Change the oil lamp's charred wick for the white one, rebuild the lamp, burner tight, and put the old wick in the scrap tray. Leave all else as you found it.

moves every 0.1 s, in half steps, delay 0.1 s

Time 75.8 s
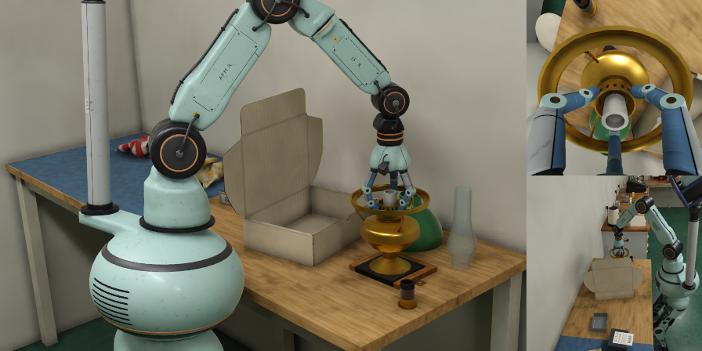C518 R566661670500600500443500582051t500468645i530517646m470518646e504539663

R498500496501610498500
R497500498502612501500
R497500498502612501500
R497500498500612500500
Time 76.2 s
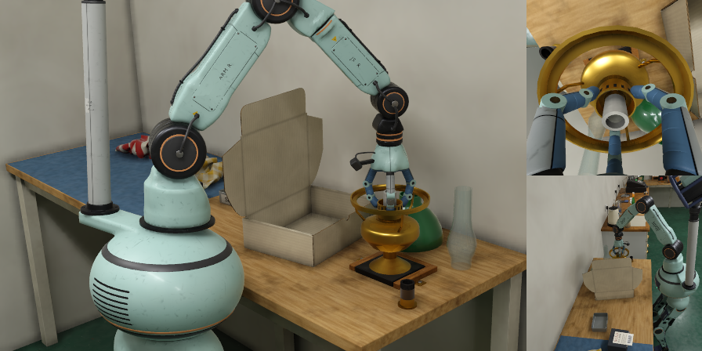C518 R566661670500600500523500597051t500468645i530518646m471519646e503538663

R496500499500610500500
R497500500500610500500
R497500500500610500500
R497500500500610500500
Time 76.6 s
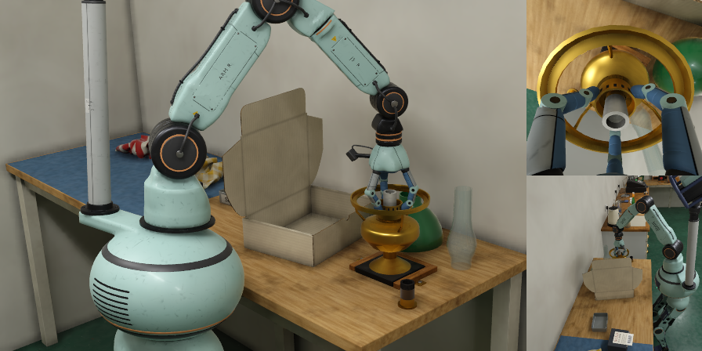C518 R566661671500600500588500548052t500468645i530517646m471519646e503538663

R497500500502612501500
R497500500502610501500
R499500502500610500500
R499500502500612500500t500523491i465483481
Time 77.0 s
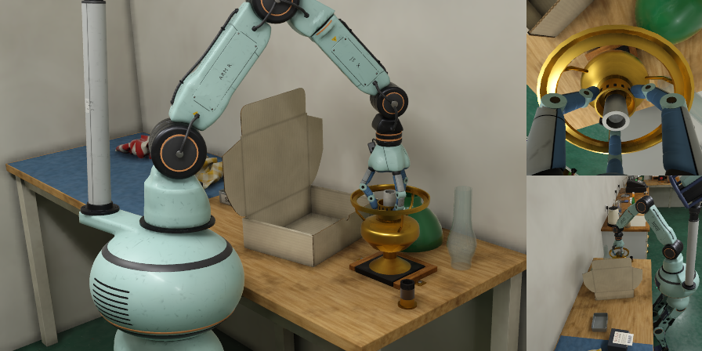C518 R566661671500600500594500467052t500468645i530517646m471519646e503538663

R500502500500612500500
R500502500500610500500
R500500500500612500500
R500500500500610500500
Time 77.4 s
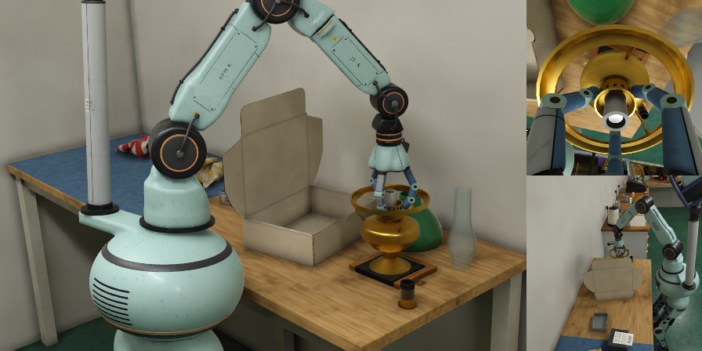C518 R566661671500600500537500407052t500468645i530517646m471519646e503539663

R500502500500608500500
R501502498503608500500
R501502498503610500500
R501502498500612500500
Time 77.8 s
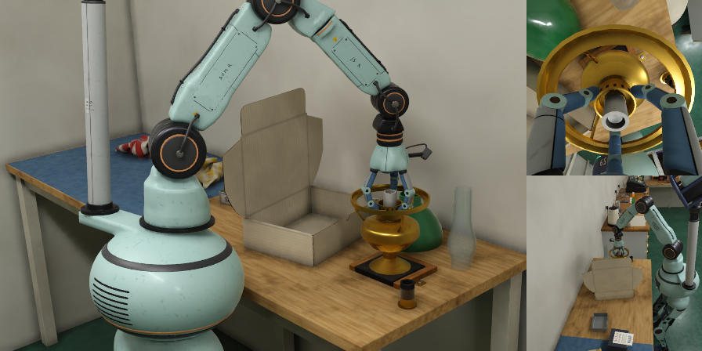C518 R567661671500600501456501410052t500468645i530517646m471518646e504539663

R501502498500606500500
R501502498500588500500
R501502498500562500500
R501502498500534500500
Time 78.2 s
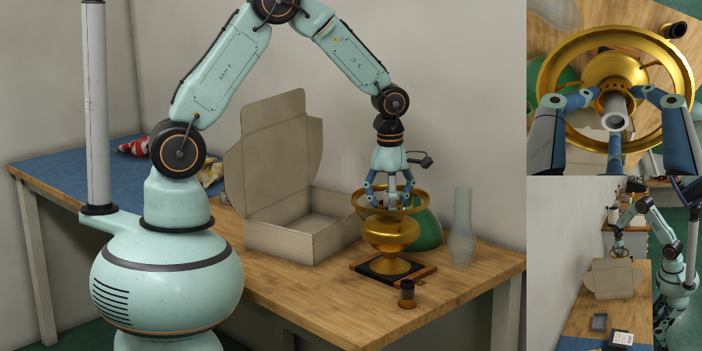C518 R567661671500600500408500462052t500468645i530517646m471518646e504539663

hold
hold
R500500500500500500500
hold
hold
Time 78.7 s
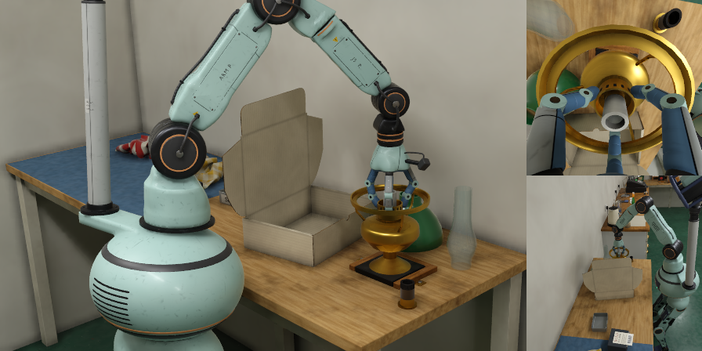C518 R567661671500600500404500471052t500468645i530518646m471518646e504539663

hold
Rt500520493i469485485m529484486
Rt500508498i486493496m513493496
Rt500499500i501500500m500501500
Rt500498500i502501500m498502500
Rt500496500i503502500m497502500
hold
Ri502501500
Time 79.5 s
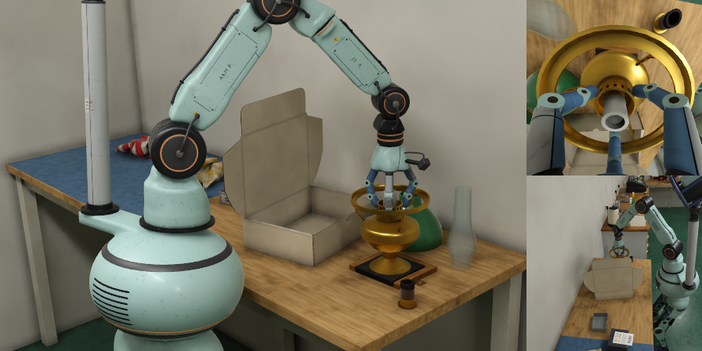C518 R567661671500600500404500471059t500464646i533519646m467520646e504539663

Rt500498500
R500500500500498500500t500498500m499500500
R500500500500480500500t500498500
R498500499500458500500i501500500
R497500500500428500500t500499501
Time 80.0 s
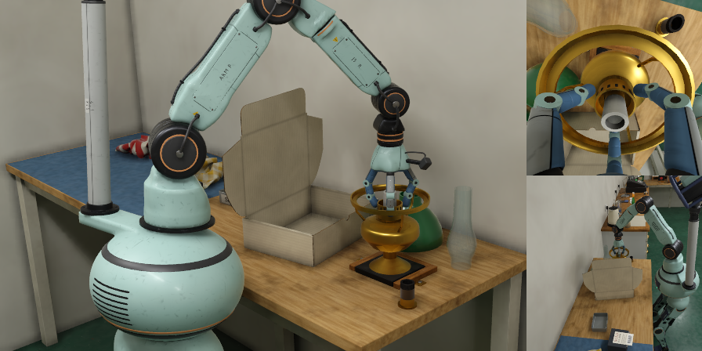C518 R567661671500600500408500460063t500461646i534520646m466520646e504539663

R499500502500398500500
R499500502500384500500
R500500500498382499500m499500501
R498500499498384499500
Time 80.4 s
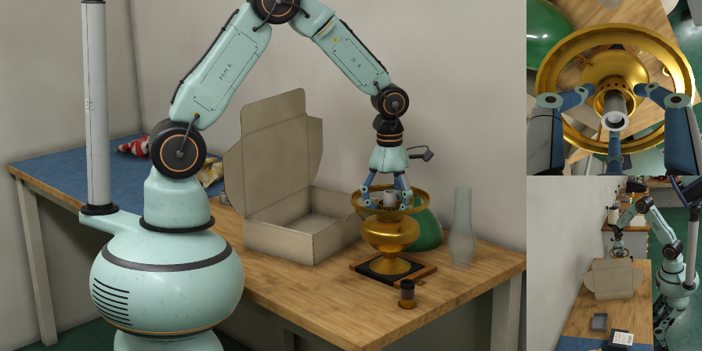C518 R566661671500600500462500408064t500460647i535520646m466520646e504539663

R497500500500384500500
R500500500500382500500
R500500500500382500500
R498500499500384500500
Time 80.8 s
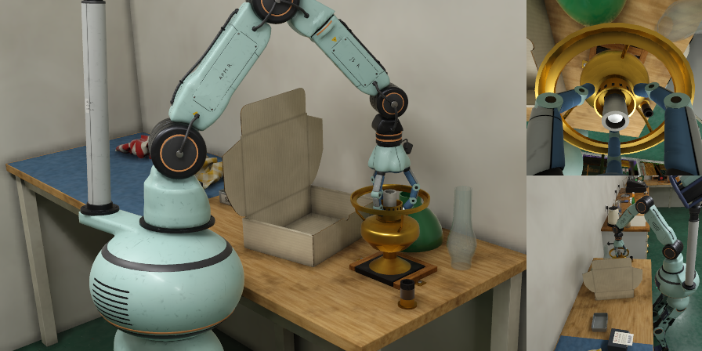C518 R566661671500600500548500412065t500460647i535520646m465520647e503539663

R498500499499384502500
R498500499497384500500
R501500498500384500500
R501500498500382500500
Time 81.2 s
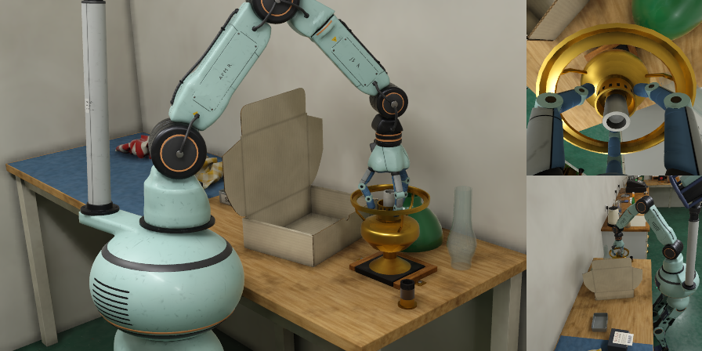C518 R566661671500600500598500482064t500460647i535520646m465520647e503539663

R501500498500384500500
R500500500500384500500
R500500500500384500500
R501500498498380499500
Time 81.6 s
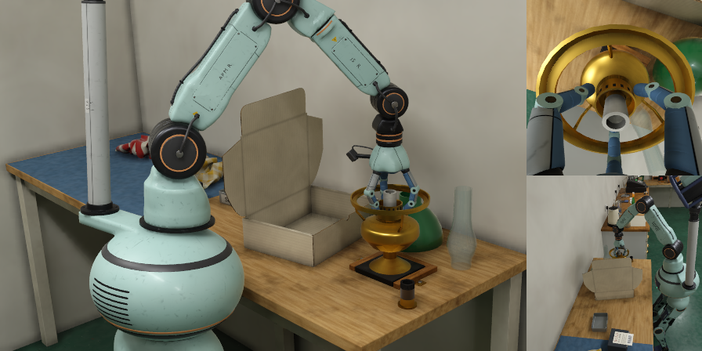C518 R566661670500600500576500566064t500460647i535520646m465520647e503539663

R501500498498382499500
R500500500500384500500
R500500500500382500500
R502500501498384499500
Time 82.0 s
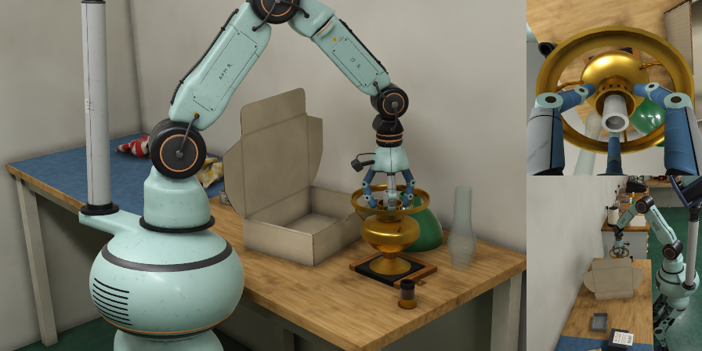C518 R566661670500600501495499600064t500460647i535520646m465520647e503539663

R502500501498384499500
R502500501498382499500
R500500500500386500500
R500500500499402502500
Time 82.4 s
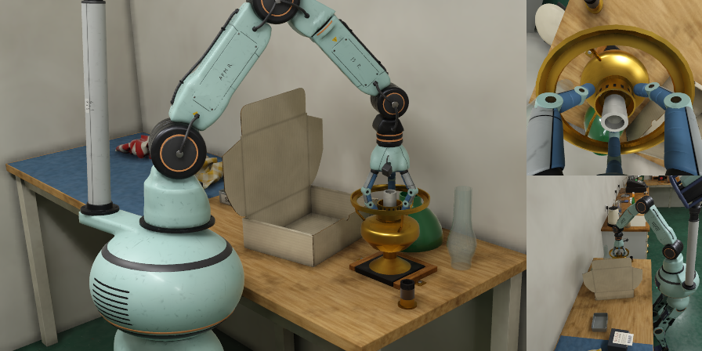C518 R566661671500600500419500559064t500460647i535520646m465520647e504539663

R500500500498432499500t500504500i497499501m504498500
R502500501500460500500t500513500i490494501m511494500
R500500500500486500500m511494500
Rt500503499i497498499m505497499
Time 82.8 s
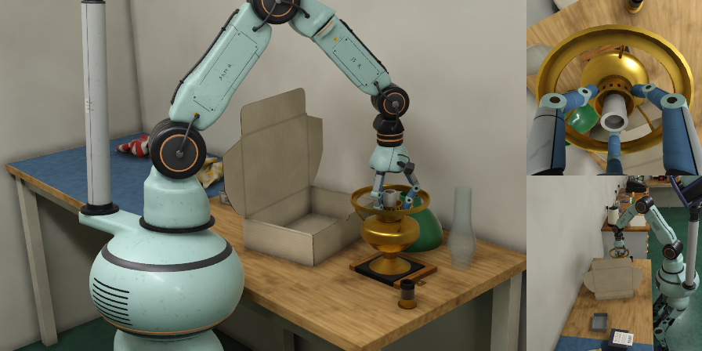C518 R567661671500600500402500519055t500466648i531518647m469518648e504539663

Rt500513494i484490492m519489491
Rt500524489i472483484m531482483
R500500500500502500500t500528487i467481481m535480480
R500498500500518500500i468481483m534481481
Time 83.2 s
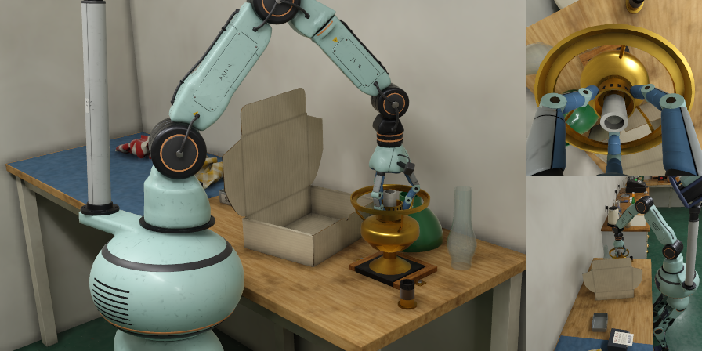C518 R566662671500600500402500519052t500466646i529517646m470517646e504539663

R500498500500542500500t500527488
R498498499500574500500
R500498497500602500500m533480481
R498498499500616500500
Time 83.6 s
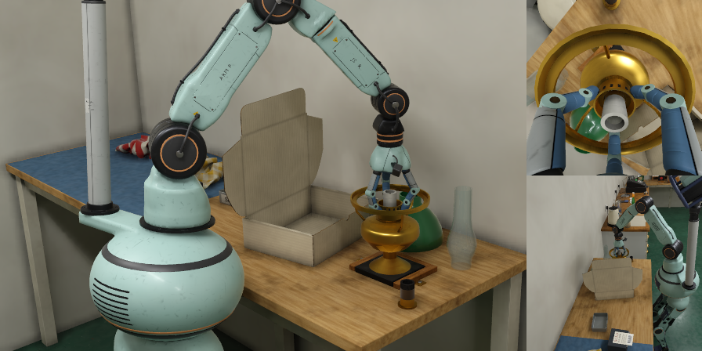C518 R566662671500600500418500558052t500467646i529517646m470518646e504539663

R498498499500616500500
R498498499500616500500
R498498499501618498500
R498498499501618498500
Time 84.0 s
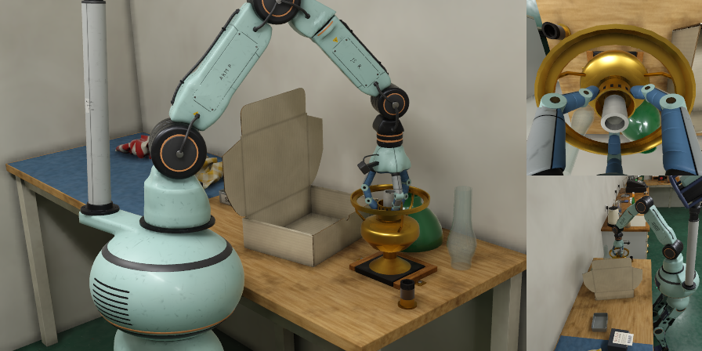C518 R566662670500600500494500600052t500467646i529518646m470517646e504539663

R498498499502616501500
R498498499502618501500
R498498499500618500500
R498498499500620500500
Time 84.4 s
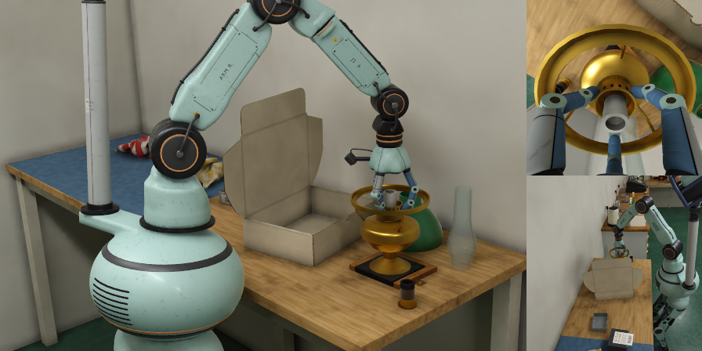C518 R566662671500600500574500567052t500467646i530518646m471518646e504539663

R500498500500616500500
R500498500500616500500
R500498500500618500500
R500498500500616500500
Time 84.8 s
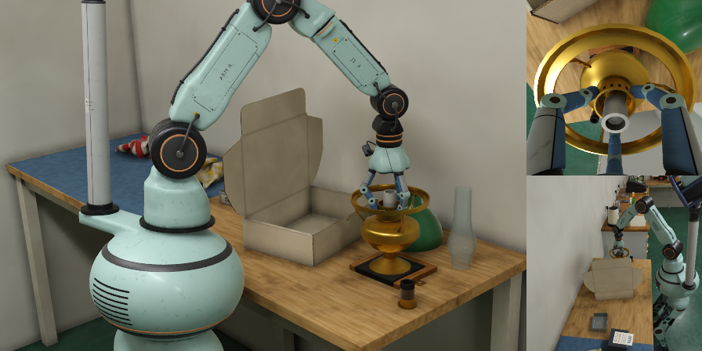C518 R566662671500600500599500484052t500467646i530517646m471518646e504539663

R500498500501616498500
R500498500501618498500
R500498500502618501500
R500498500502618501500
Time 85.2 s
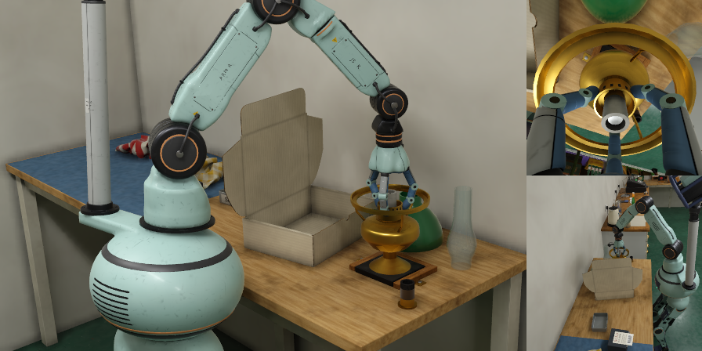C518 R566662671500600500550500413052t500467646i530517646m471518646e504539663

R500498500500616500500
R500498500500618500500
R501498498500616500500
R501498498500616500500
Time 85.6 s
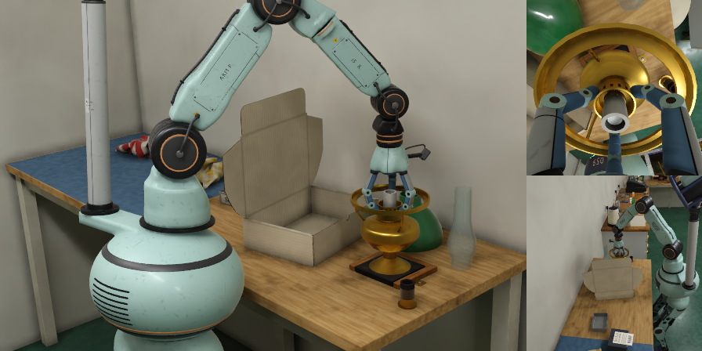C518 R566662671500600500463500407052t500467646i530517646m471517646e504539663

R501498498500616500500
R501498498500598500500
R498498499501568498500
R498498499501538498500
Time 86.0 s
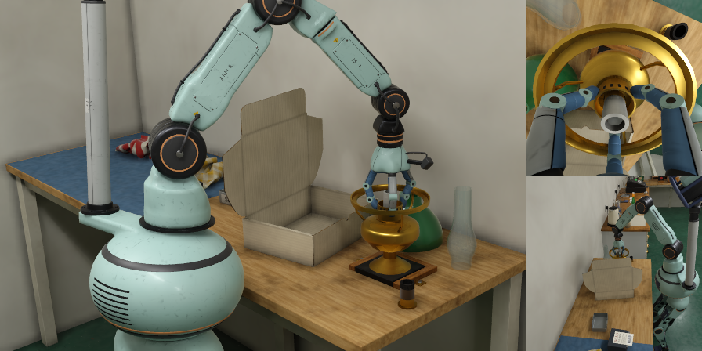C518 R567662671500600500409500459052t500467646i529517646m471517646e504539663

R500498500500514500500
hold
hold
hold
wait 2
